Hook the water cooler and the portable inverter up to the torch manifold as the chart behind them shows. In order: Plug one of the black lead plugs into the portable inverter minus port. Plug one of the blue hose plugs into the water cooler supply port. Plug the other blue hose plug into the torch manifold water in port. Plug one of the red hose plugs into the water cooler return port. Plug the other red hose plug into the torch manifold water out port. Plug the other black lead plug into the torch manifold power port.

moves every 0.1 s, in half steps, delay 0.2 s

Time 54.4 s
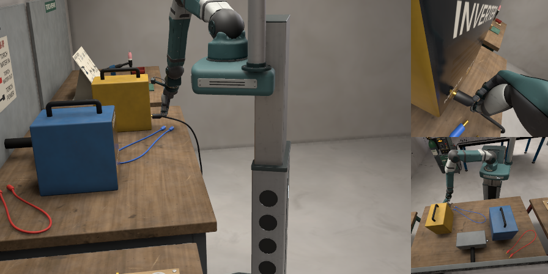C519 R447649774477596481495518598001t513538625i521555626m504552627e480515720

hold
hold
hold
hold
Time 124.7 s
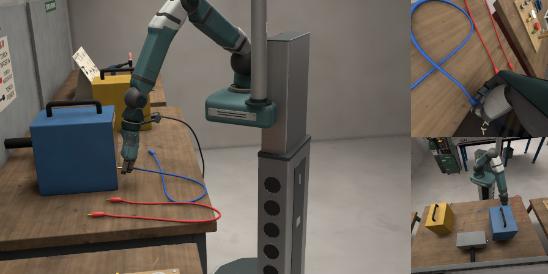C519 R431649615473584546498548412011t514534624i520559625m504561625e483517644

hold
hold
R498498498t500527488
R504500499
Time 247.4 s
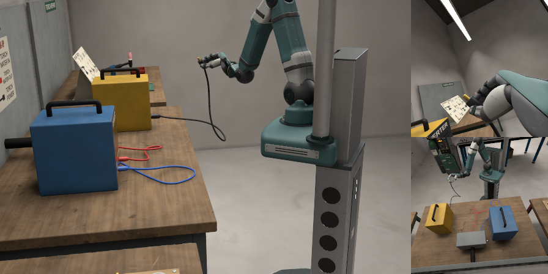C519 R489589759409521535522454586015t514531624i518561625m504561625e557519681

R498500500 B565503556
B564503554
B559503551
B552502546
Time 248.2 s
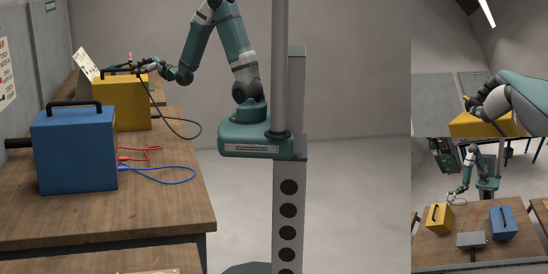C519 R419589741403522508497454589015t513531624i518560625m504561625e509519684

hold
R502498500
hold
hold
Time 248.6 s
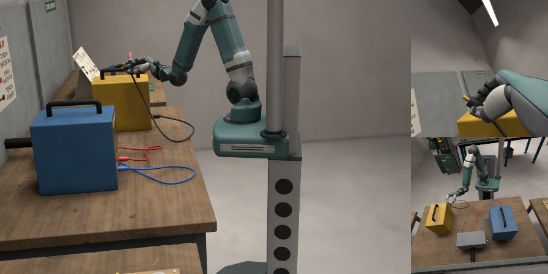C519 R419589741403522509498454589015t513531624i518560625m504561625e508519684

hold
R499504496497498496500 B500500500
R497512490493498491500
R494520485487496484500
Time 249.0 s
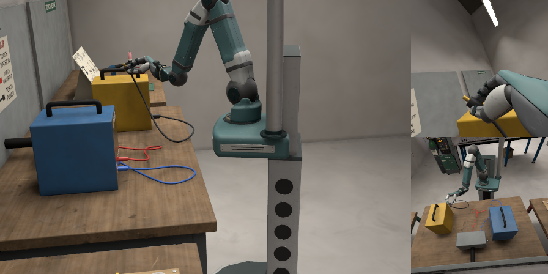C519 R418589741403523508497455589015t513531624i518560625m504561625e508519684

R489526481484496478500
R484532478482494474500
R484536474479494471500t503532486m500485492
R482542472477494467500
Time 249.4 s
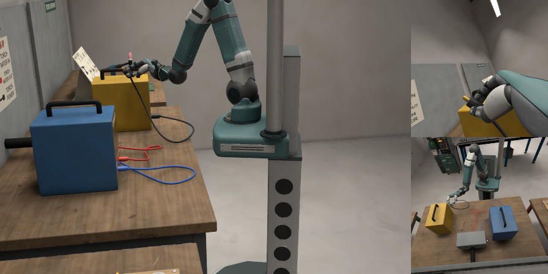C519 R416595737407536502489466593015t512531624i518560625m504561625e511517681

R480544473477492467500
R478548473477494467500
R476550473474494465500i502480491m502486493
R474550474474494465500
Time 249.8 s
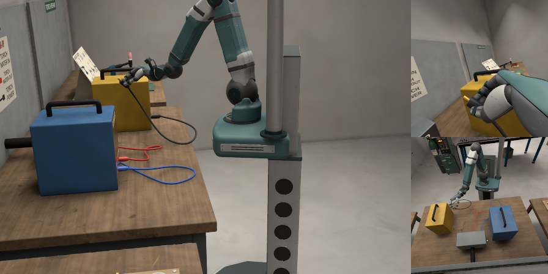C519 R412606731417555490479486597015t513530624i518560625m503561625e513517679

R470554474476494463500i500481492
R466558475476494463500i498485494m500484492
R464562475476494463500t505533486
R460566476478494463500
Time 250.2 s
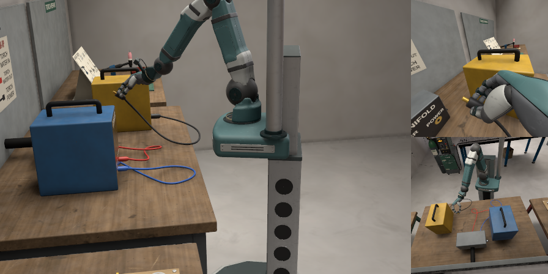C519 R408616726432570477474507596015t512531624i522559624m504562625e507518681

R456568476478494463500
R450570477478496463500t506533486m502485493
R448570478480496465500
R449564482486496472500
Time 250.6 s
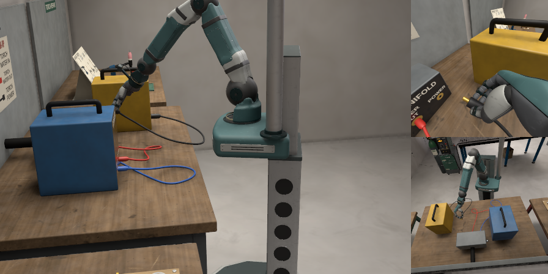C519 R400630721453580462475529592015t512531624i522559625m503562625e492525686

R451556487491496479500
R462542490494496485500
R473528494497498490500
R485514496497500496500t507533485m501484492
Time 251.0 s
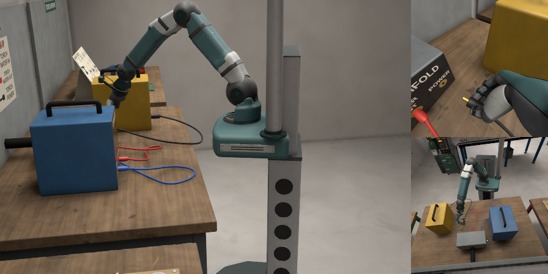C519 R390643717470583453480543588015t512531624i522559625m504562625e478535689

R494504499
hold
hold
R490502502497500496500
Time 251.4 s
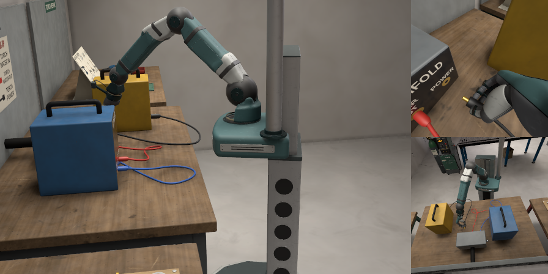C519 R387646716473583451481545587015t514531624i523560625m504562625e476538690

R478504501495502493500
R464508502492504489500
R454510503492506487500
R454510503492506487500
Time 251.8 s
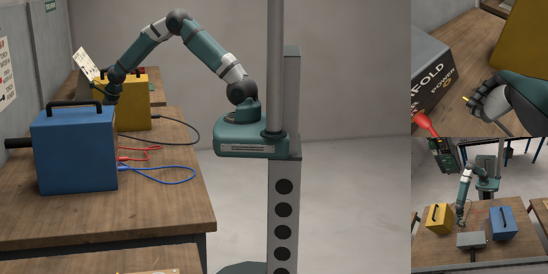C519 R383647716476583449484548586015t514531624i523560625m504562625e472541691

R458510500494506489500
R465506499t507532486i498483493
R473502498498500498500
R486498498
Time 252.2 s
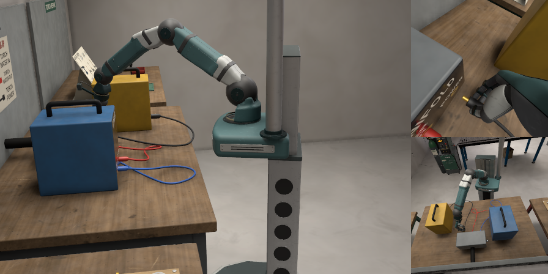C519 R376649716481582446491553584015t514531624i523560625m504562625e465551692

R494500499500500500500
hold
hold
R496498501499494496500
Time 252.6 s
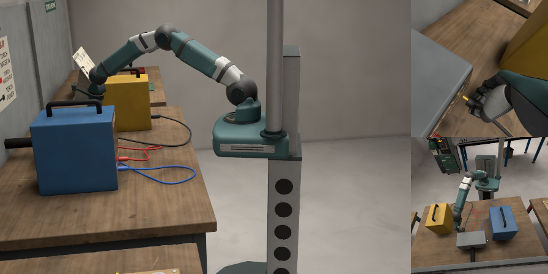C519 R373649716481582446491553584015t516531624i523560625m504561625e464552692

R494498501499490492500
R492498501499492494500
R494500499
R496498499
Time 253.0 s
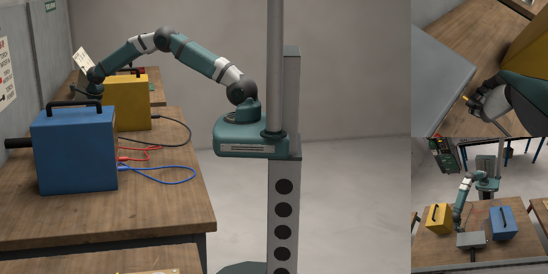C519 R372649716487582445489554584015t516531624i523560625m504561625e462555693

R496498499
R494500499
R494500499
hold
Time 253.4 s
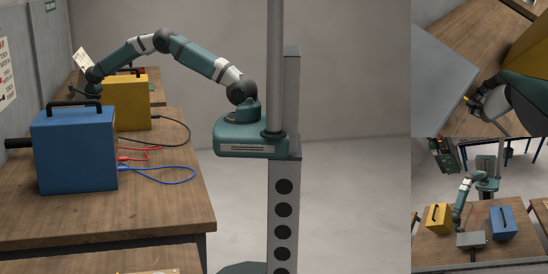C519 R371648716487582445489554584015t516531624i523560625m504561625e462556693

hold
hold
R494500499498502498500
R488500498497506496500
R483500497
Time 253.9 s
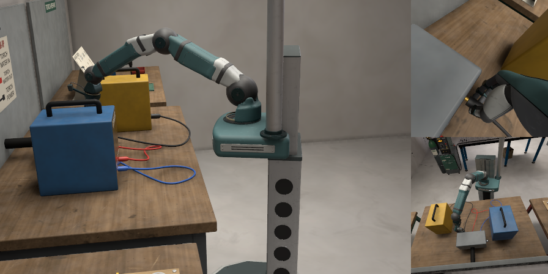C519 R371648716487582445490554583015t515531624i523560625m504561625e461556693

R483500497
R488500498500500500500
hold
Rt508533485
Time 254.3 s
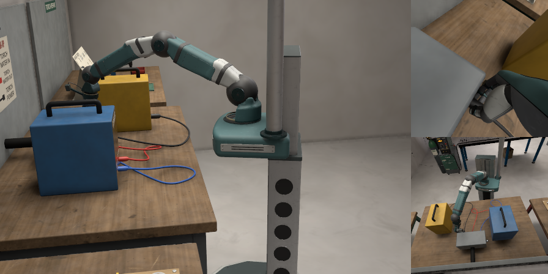C519 R369648716487582444492555583015t514531624i523560625m504561625e460559693

hold
hold
R496502499502498502500t504518495i499491497m500492497
R498502500503494504500t499500500i500499500m500499500
R498502500503496504500t500498500i500502500m500502500
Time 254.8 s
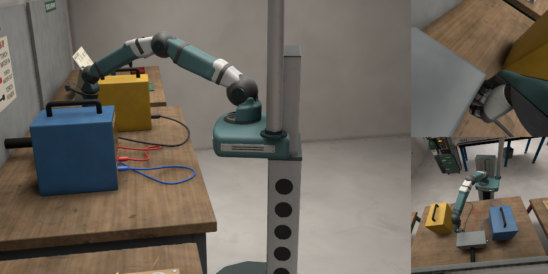C519 R369648716487582444491555583015t514531624i522560625m504562625e460559693

R500500498t500497500i500504500m500504500
R506502499500502500500t501497500i500505500m500505500
R512502500500504500500
R527504502498508500500m500501500
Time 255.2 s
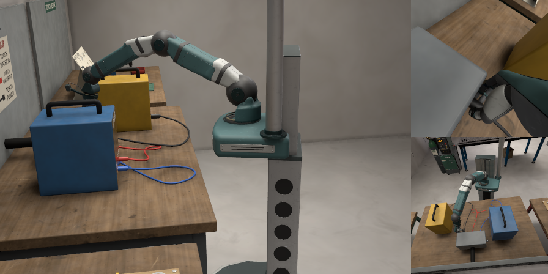C519 R369649716487582445489554583023t514527624i523564625m504566626e460558693

R539506502498512500500t501506500i499496500m500494500
R541506504498512498500t501506500
R533504503498510498500i499495500m500494500
R520504501t500504500i499500500m500494500
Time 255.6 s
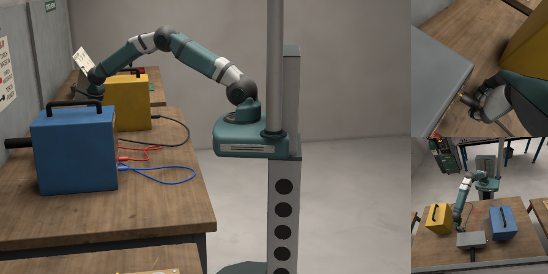C519 R376650716483582445495555583018t515530624i522564625m504563626e464552693

R508502501t500504500m500494500
Rt500504500m500494499
Rt500504500m500494499
R498500500t500504500m501493499
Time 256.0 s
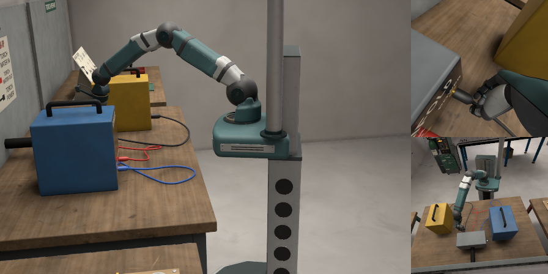C519 R378650716482582445498555583011t515534624i521563625m504557626e465550693

R496500499t500505500m501493499
R494498499t500506500m501495499
R494494499t501509497i500494499m500494497
R492492499t503525490i499484495m501488494
R490492498t505538480i499476490m501482490
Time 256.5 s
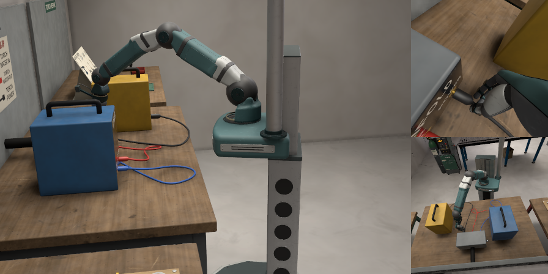C519 R378650716482582445498556583009t515536626i521563625m504555628e465551693

R488494498t506540478i499479490m502481490
R484496498t505537481i499483492m500482491
R479498497t504532485i499486494m501484492
R477498497t504528488i499489495m501485493
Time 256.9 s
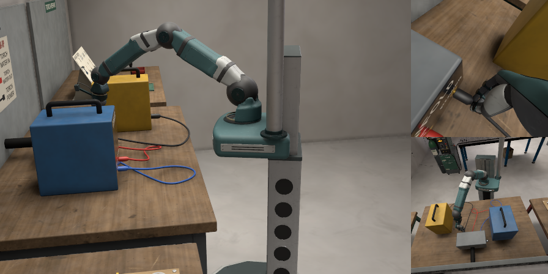C519 R378649716483581445498556583003t514537625i521555624m503555627e465551693

R475498496t501523491i499492497m498487494
R475498496t500518493i499496498m498489495
R477496495t502513496i500499500m501491496
Rt501509497i500501500m501492496
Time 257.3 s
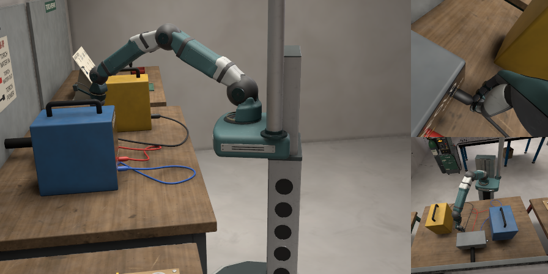C519 R376649716483581444498556583003t514537625i521555624m504555628e463553693

hold
Ri500499500
hold
hold
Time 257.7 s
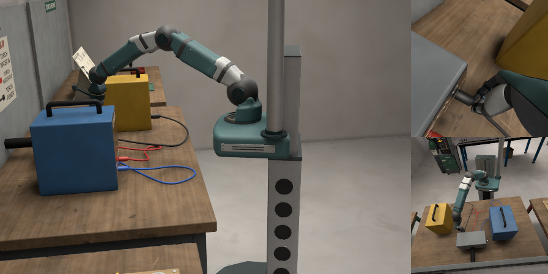C519 R375649716483581444498556583005t511537625i520558624m504555628e463553693

R493498497500500502500
R500498500500500500500m500492497
R500498500t504503499i501501500m500497498
Rt504493500i501508501m500508498
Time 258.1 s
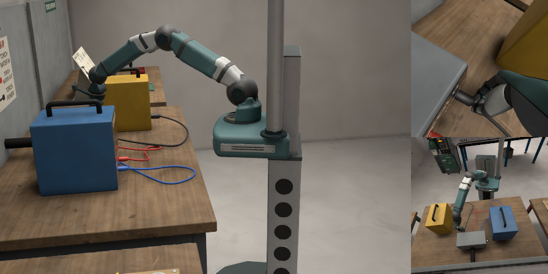C519 R376649716483581445498556583005t511537625i521558625m504555628e463553693

R498498498500500500500t504486500i500513501m501514499
Rt502486500m501515498
R500500500m500509499
hold
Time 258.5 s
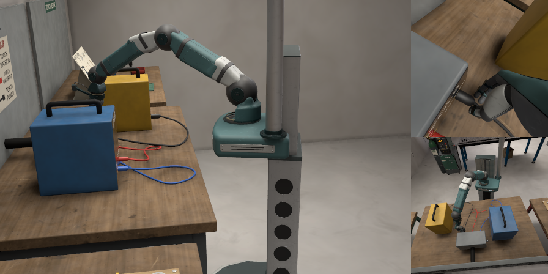C519 R375649716483581444498556583028t515526625i521570626m504568626e463553693

hold
R500498500
R501488506
R502476514500502500500
R505460521500504500500
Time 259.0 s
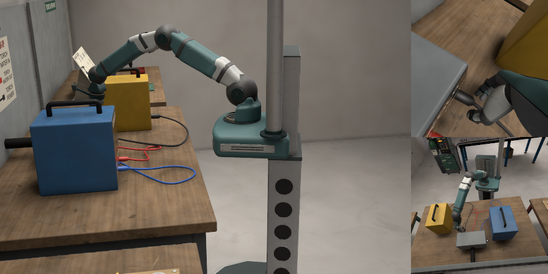C519 R375648716483581444498556583034t515522624i521571626m504571625e464552693

R508452527500506500500
R510452527
R509460521500504500500
R504478512
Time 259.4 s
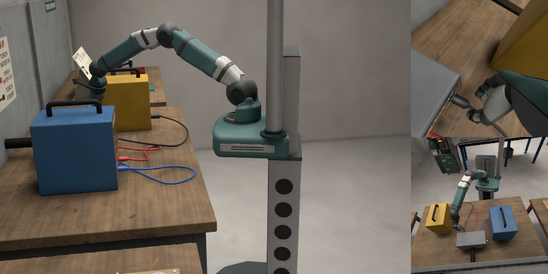C519 R377639722481581445501556583034t515522624i521571626m504571625e467549694

R501492504
hold
hold
R508482501t500489500i500511500m500511500
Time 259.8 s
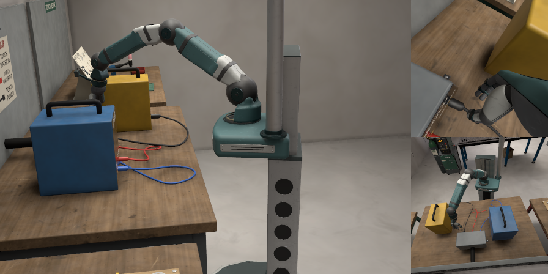C519 R377636723481581445502556583034t515522624i521571626m504571625e468548694

R521464503503500504500t500486500i500514500m500514500
R539442504505500509500
R553428504508498515500
R567418502511496521500
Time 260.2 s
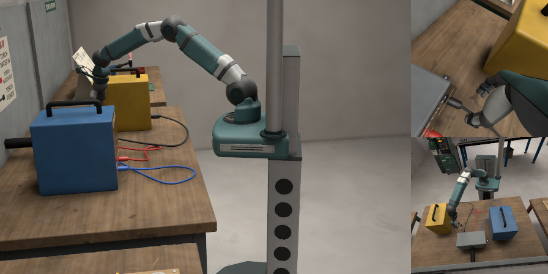C519 R383628724477582447499554584060t515509624i521584626m504585625e473542693

R579414502514496524500
R582418504516496524500
R577428502516496522500
R561444501515496518500
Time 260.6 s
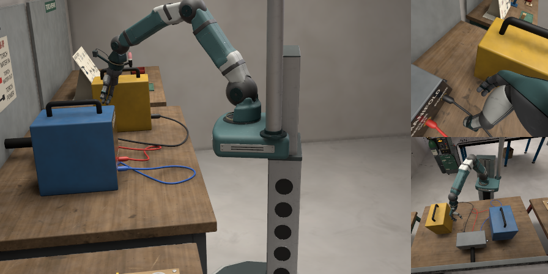C519 R396612724466582454489545589062t515508624i521585626m504585625e494524686

R543460502510498515500
R522480501505498507500
R508494501
hold
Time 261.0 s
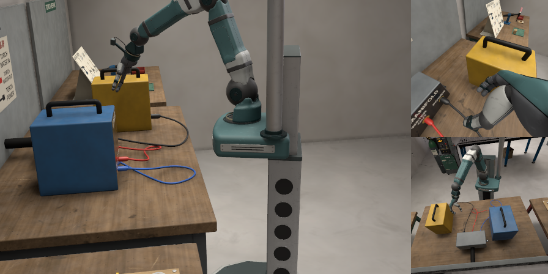C519 R405604724458581460483536592062t515508624i521585626m504585625e507518680

R498500502500500500500
hold
R500500500
hold
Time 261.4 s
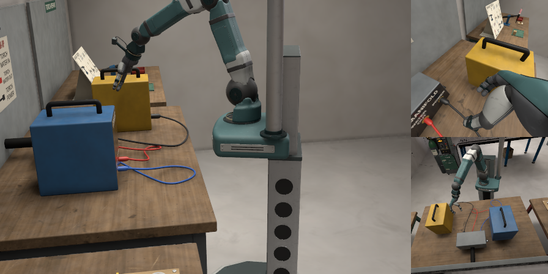C519 R405604725458582460483536592062t515508624i521585626m504585625e507518680

hold
hold
hold
hold
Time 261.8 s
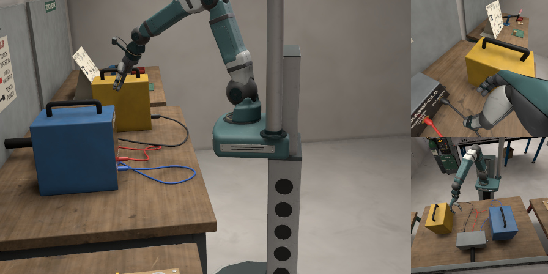C519 R405604724458582460483536592062t515508624i521585626m504585625e507518680

hold
hold
hold
hold
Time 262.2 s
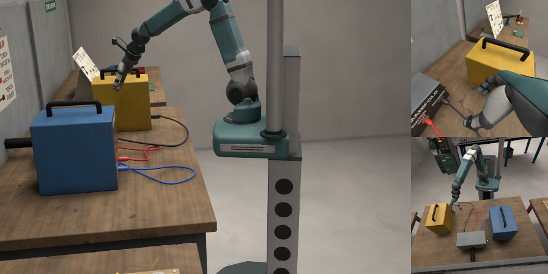C519 R405604724458582460483536592062t515508624i521585626m504585625e507518680

done
